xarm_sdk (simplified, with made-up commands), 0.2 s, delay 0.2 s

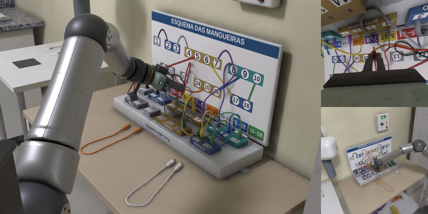R 752 -237 149, 37 -81 -45, 91 42 -1, 10. Base. Camera -427 -232 639, 90 5 -43, 6 -100 1
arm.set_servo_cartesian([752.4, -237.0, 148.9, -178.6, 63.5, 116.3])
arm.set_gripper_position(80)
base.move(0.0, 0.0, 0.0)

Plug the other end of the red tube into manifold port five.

arm.set_servo_cartesian([757.0, -246.3, 118.5, -180.0, 64.8, 115.2])
arm.set_gripper_position(3)
base.move(-0.1, -0.1, 0.0)
